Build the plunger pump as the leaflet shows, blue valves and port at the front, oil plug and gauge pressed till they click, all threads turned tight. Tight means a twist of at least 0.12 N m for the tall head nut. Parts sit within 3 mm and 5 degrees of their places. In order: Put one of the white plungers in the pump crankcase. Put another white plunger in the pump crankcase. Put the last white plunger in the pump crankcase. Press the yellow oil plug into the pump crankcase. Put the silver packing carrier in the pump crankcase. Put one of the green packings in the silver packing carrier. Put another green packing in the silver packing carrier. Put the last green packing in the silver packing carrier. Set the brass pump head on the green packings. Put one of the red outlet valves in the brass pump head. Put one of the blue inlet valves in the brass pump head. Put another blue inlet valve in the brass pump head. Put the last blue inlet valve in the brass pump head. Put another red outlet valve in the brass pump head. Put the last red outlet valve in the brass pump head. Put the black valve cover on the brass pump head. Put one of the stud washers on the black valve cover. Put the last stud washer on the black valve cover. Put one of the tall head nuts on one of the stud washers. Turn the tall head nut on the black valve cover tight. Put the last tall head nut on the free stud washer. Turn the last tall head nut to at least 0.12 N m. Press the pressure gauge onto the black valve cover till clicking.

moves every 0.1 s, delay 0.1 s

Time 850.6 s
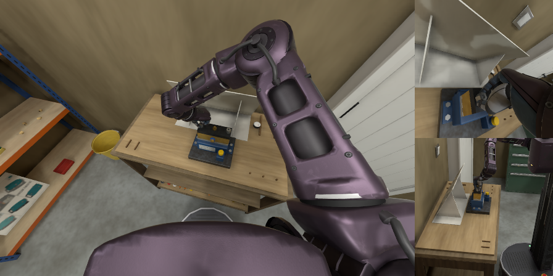C558 R494618342500600501582499557004t510529604i514552605m505538553r491536547l481535543e527535312 E500557

R500499498t500497500i501504500
Rt501490500i500507500m500500502r500499501l500500501
Rt502489500i499510500m500499505
Rt503493500i499506500m500500505r500498505l501498504
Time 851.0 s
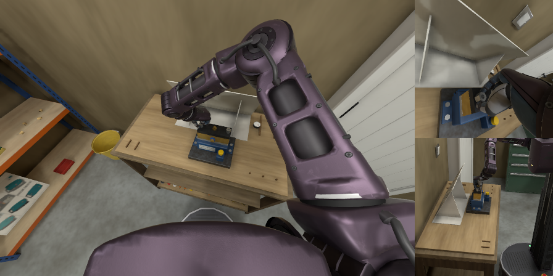C558 R494618342500600501582499557011t509524604i514556605m505538553r491536547l481535543e527535312 E500557

Ri499501500m500500505r500499504l501499503
Rm500500504l501499505
Rt501501501m500499504r500500502
Rm500500502l500499503
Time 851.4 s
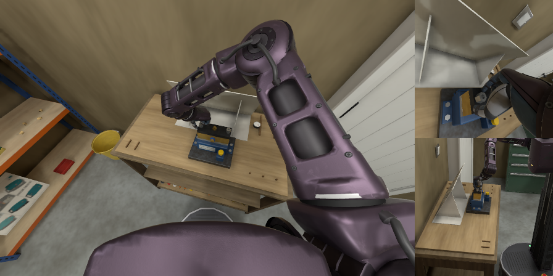C558 R494618342500600501582499557020t512517604i513562605m505537559r491534551l482533547e527535312 E500557

Rm500500501r500500502
Rm500500501
Rr500500502
hold
R500499499
R501499499r500500501
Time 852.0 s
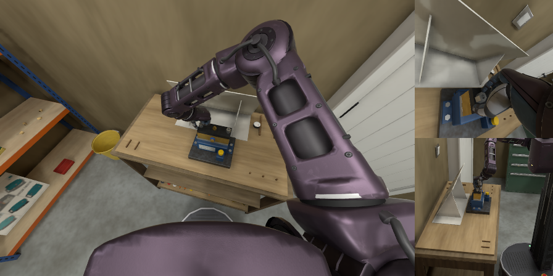C558 R494618342500600501582499557019t512518605i513561605m505537562r491534555l482532550e527535312 E500557

hold
R500500499
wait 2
R500500498499476500500e519500503
R500500498499453500500
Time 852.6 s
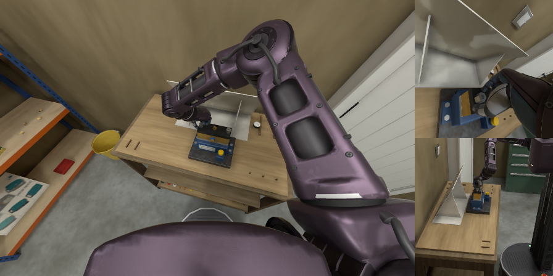C558 R494618342500600501581499559019t513518605i513561605m505537562r491534555l482532550e529535312 E500557

R501499498500441500500
R500499497500441500500e554505502
R499499497500440500500e566522501
R500500499500443500500
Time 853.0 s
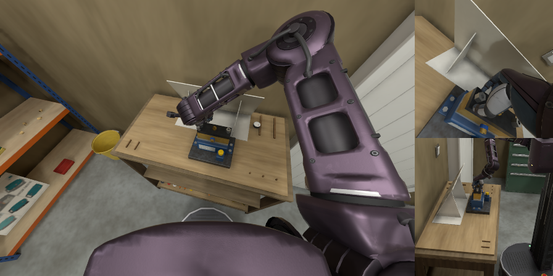C558 R494618342500600500523500597019t513518605i513561605m505537562r491534556l482532550e543534313 E500557

R501500500501453500500
R500499499501466501500
R498499498500482501500
hold
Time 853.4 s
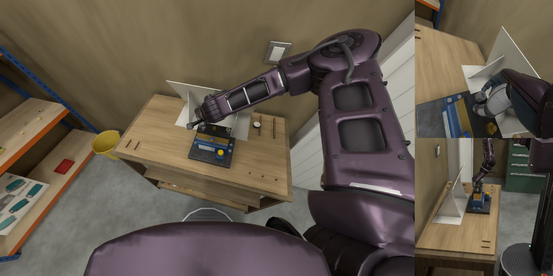C558 R494618342500600501458499591019t513518605i513561605m505537562r491534556l482532550e560537311 E500557

R499500500500499500500
hold
hold
hold
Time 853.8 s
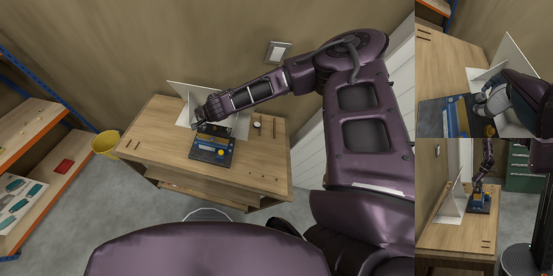C558 R494618342500600501452499588019t513518605i513561605m505537562r491534556l482532550e562537311 E500557

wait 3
R498500499
hold
hold
R499499499
hold
hold
R498499499
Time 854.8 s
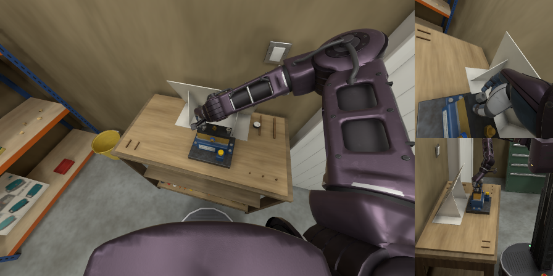C558 R494618342500600501453499588019t513518605i513561605m505537562r491534556l482532550e561537311 E500557

Rt500506500i499496500
hold
Rt500506500i500496500
Rt500505500i500495500
Rt500505500
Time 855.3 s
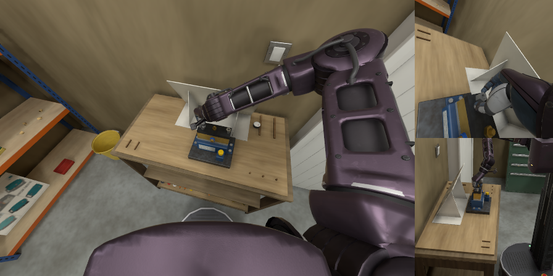C558 R494618342500600501453499588011t513523605i512558605m505537562r491534556l482532550e561537311 E500557

Rt500505500i500495500
Rt500505500i501495500
Rt500507498i501494499
Rt502519492i503481493m500500498r500500498l501501498
Rt504530484i506471485m500500497
R499500499500507500500t505532482i507468482r500500497
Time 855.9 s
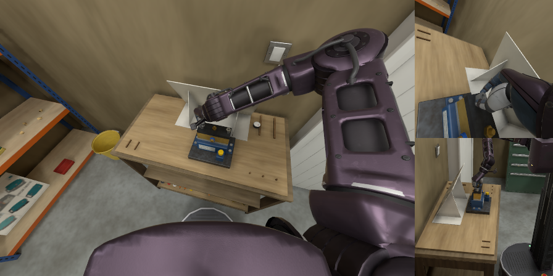C558 R494618342500600501453499588003t513529604i513553605m505537561r491534554l482533549e561537311 E500557

R499499499500520500500t504533482i507468482m500500497l500500498e490502503
R499499499500531500500r500500498
R499499500500534500500m500500497r500500498l500500498
R500499500500527500500t508533482r500500498
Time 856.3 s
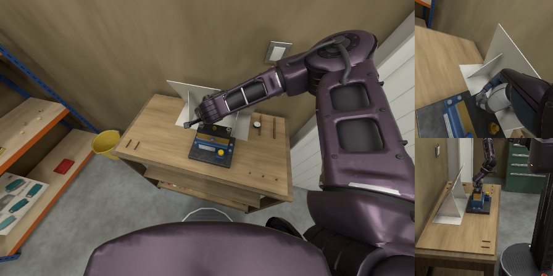C558 R494617342500600500481500598002t509530604i513552605m505537558r491534552l482533547e556539313 E500557

R501499499500514499500
Rt513533482i506470483m500500498r500500498l500501498
hold
R502499499501500500500
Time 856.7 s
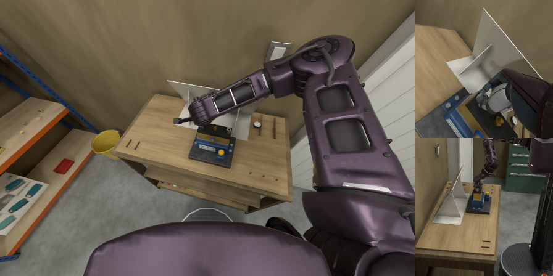C558 R494618342500600500499500600002t506530604i514551605m505537556r492534550l482534545e554540313 E500557

Rt514534481m500500498r500501498l500501499
hold
R501499499500502500500e497496500
R501499499500513500500t515534481m500501499r500501499
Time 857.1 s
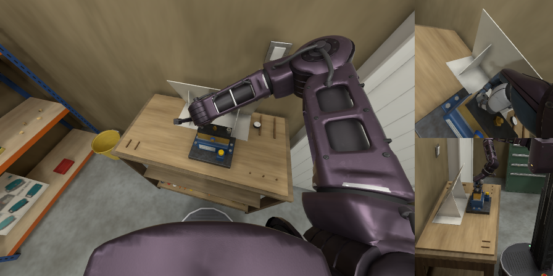C558 R494618342500600501499499600002t507530604i514551605m505537553r492535548l482535543e554540313 E500557

R501499500500523500500
R501499499500519499500
Rt518534481i506471484r500501500
R502499499500502500500
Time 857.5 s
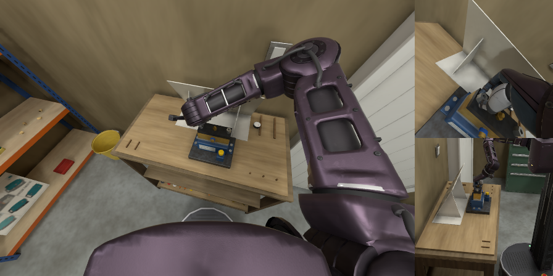C558 R493618342500600501521499598002t505530603i514551605m505538552r492536547l482535543e549541314 E500557

Rt520534480
hold
R502499498500504499500e494496500
R502499498500512499500e486492500
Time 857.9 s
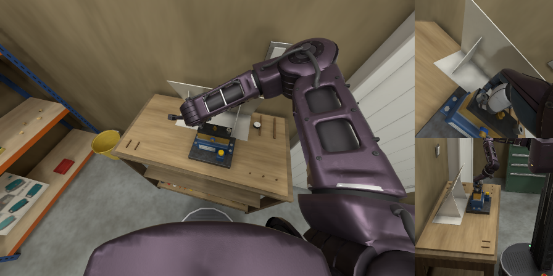C558 R493618342500600501523499597002t506530604i514551605m505538552r492536547l482535543e548541314 E500557

R502499498500514500500t520535480i506471485e484490499
hold
hold
hold
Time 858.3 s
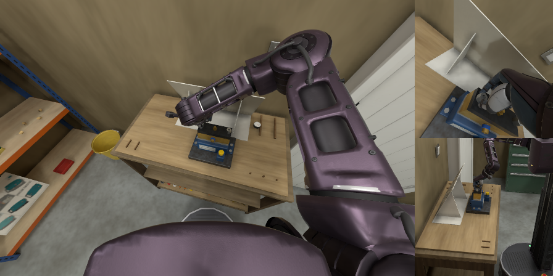C558 R494617342500600501535499593002t506530604i514551605m505538552r492536547l482535543e544538314 E500557

R502499498499513500500e484493499
R501499499499523500500e471487497
R501499498500519499500
R501499498
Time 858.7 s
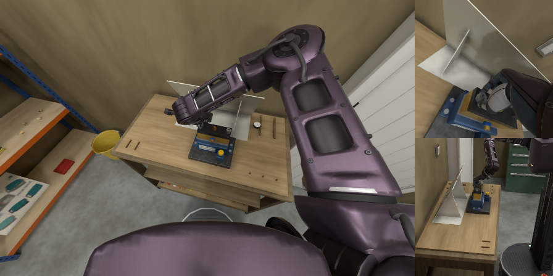C558 R494618342500600500552500585003t507529604i514552605m505538552r492536547l482535543e536535313 E500557

Re496498499
hold
hold
hold
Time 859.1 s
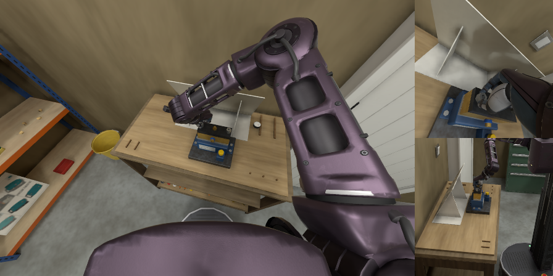C558 R494617342500600501555499584003t507529604i514552605m505538552r492536547l482535543e535534313 E500557

R501499498500512500500
R501499498500522500500e487505500
R501500498500518500500
hold
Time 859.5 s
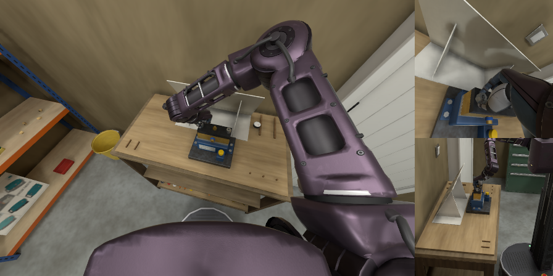C558 R494617342500600501566499575003t507529604i514552605m505538552r492536547l482535543e533536313 E500557

R501499498
hold
hold
R501500498499509500500e490494497
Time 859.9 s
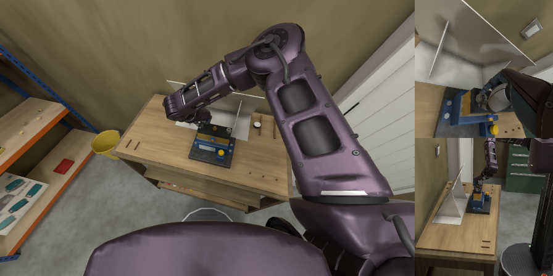C558 R494618342500600501571499571003t506530604i514551605m505538552r492536547l482535543e532536313 E500557

R501500498499516500500e484494496
R501499497500513500500
R501499497
hold
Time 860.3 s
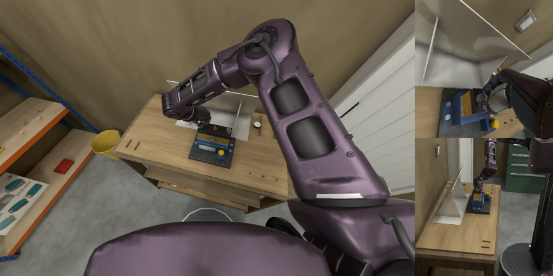C558 R494618342500600501580499560002t504530603i514551605m505538552r492536547l482535543e528535311 E500557

hold
Rt513519493i502484494
Rt500501500i500500501
Rt500498500i499502500
Rt500496500i498504500
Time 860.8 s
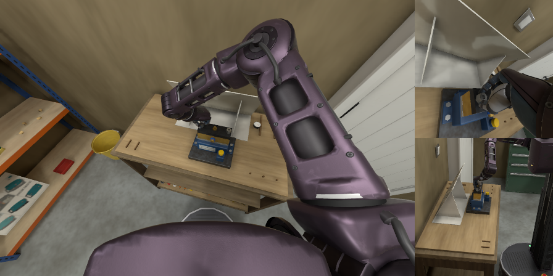C558 R494617342500600501581499559003t504529604i516552606m505538552r492536547l482535543e527535311 E500557

Rt503489500i499507499m500499502r500500501l500500501
Rt506490500i499508499m500500505r500500503l501498504
Rt506494501i499504500m500500505r500499504l500499503
Rt505499501i499500500m500500505r500498506l501498503
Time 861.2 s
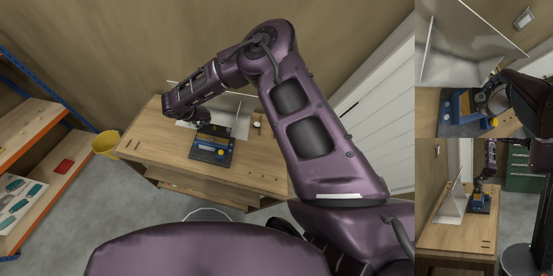C558 R494617342500600501581499559017t508519604i514561605m505538556r492536549l482534546e527535312 E500557

Ri499498500m500499504l501499503
Rt502501500m500499504r500499503
Rm500500502
Rm500500502r500500501l500500501
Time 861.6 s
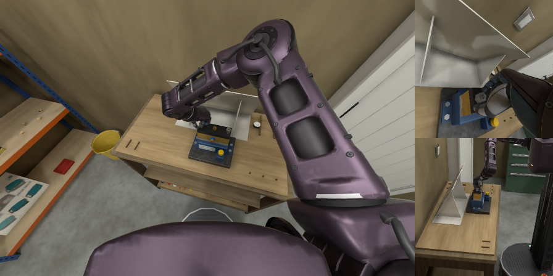C558 R494618342500600501581499559016t512519605i513560605m505536561r492534554l483533549e527535312 E500557

hold
Rl500500501
hold
R500500499
hold
hold
R500499499
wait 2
R500490499t501493500i500506500e500491498
R501480499t501488500i500512500e503483496
